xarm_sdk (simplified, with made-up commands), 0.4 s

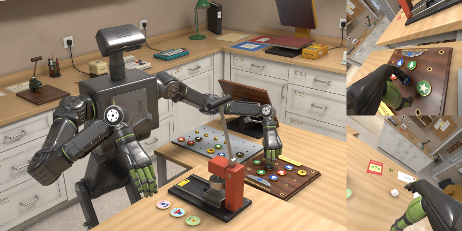R 505 -203 1114, 0 0 -100, 100 0 0, 96, tips 15 -12 123, 21 106 124, 4 106 125, -13 107 122, -28 104 102. L 358 552 849, -3 1 -100, -83 55 3, 53, tips 15 -14 124, 24 -82 126, 6 -82 126, -10 -41 66, -21 -39 60. Base. Camera 1467 -764 1822, -75 53 -40, 59 80 -4
right.set_servo_cartesian([505.5, -202.7, 1113.9, -179.8, 0.1, 90.0])
right.set_gripper_position(850)
right.move_thumb(15.0, -12.1, 123.1)
right.move_index(21.1, 105.7, 124.2)
right.move_middle(4.0, 106.3, 125.3)
right.move_ring(-12.5, 106.7, 121.6)
right.move_little(-28.1, 104.4, 102.2)
left.set_servo_cartesian([357.6, 551.9, 849.1, 178.5, -0.5, -123.4])
left.set_gripper_position(468)
left.move_thumb(14.7, -14.1, 124.3)
left.move_index(23.9, -81.7, 125.9)
left.move_middle(6.2, -82.3, 126.4)
left.move_ring(-9.8, -40.5, 65.6)
left.move_little(-21.5, -39.4, 59.6)
base.move(0.0, 0.0, 0.0)

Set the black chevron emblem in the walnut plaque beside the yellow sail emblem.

right.set_servo_cartesian([505.0, -203.4, 1114.2, -179.8, 0.1, 90.0])
right.move_thumb(14.9, -12.0, 123.1)
left.set_servo_cartesian([313.4, 544.8, 883.5, 178.9, -0.2, -117.5])
left.set_gripper_position(452)
left.move_thumb(14.7, -13.7, 124.3)
left.move_index(23.9, -80.0, 125.7)
left.move_middle(6.2, -80.3, 125.2)
left.move_ring(-9.8, -40.4, 65.4)
left.move_little(-21.4, -39.5, 59.3)
